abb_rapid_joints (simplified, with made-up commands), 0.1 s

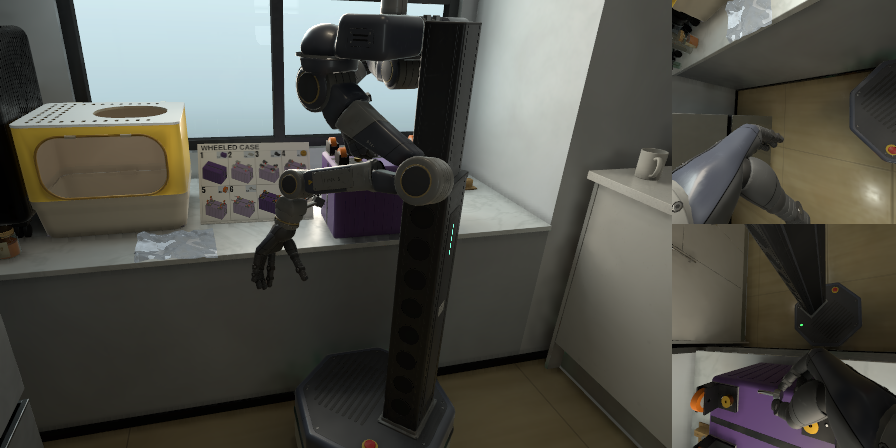R joints 37 89 -114 128 99 -97 -7, 172 -252 1001, -17 -89 -43, -43 46 -78, 4, tips 15 32 124, 16 59 125, 6 44 69, -10 41 61, -21 40 55. L joints -13 -57 17 129 0 -63 -1, 128 306 811, -44 26 -86, -90 -4 44, 96, tips 15 12 123, 21 -106 124, 4 -106 125, -13 -107 122, -28 -104 102. Torso joints 637. Base. Camera -445 1074 1392, 45 -79 -41, -86 -51 3
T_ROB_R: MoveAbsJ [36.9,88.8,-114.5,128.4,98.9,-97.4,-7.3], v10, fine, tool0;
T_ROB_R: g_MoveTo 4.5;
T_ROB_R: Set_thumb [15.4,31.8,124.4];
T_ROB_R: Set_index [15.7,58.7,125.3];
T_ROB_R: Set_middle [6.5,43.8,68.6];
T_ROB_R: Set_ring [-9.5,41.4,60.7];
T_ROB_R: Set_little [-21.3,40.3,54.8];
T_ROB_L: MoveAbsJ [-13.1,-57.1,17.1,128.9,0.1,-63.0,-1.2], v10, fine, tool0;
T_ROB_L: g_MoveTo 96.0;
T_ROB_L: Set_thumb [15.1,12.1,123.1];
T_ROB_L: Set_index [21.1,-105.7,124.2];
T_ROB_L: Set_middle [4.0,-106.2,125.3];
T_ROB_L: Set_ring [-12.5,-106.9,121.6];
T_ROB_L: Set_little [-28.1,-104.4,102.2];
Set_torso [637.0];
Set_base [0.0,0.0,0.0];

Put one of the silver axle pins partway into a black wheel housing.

T_ROB_R: MoveAbsJ [36.8,88.9,-114.3,128.4,99.1,-97.5,-7.3], v10, fine, tool0;
T_ROB_R: g_MoveTo 0.0;
T_ROB_R: Set_thumb [15.6,36.2,123.3];
T_ROB_R: Set_index [15.9,54.2,123.9];
T_ROB_R: Set_middle [6.4,43.7,68.3];
T_ROB_R: Set_ring [-9.6,41.5,61.4];
T_ROB_R: Set_little [-20.7,40.3,55.3];
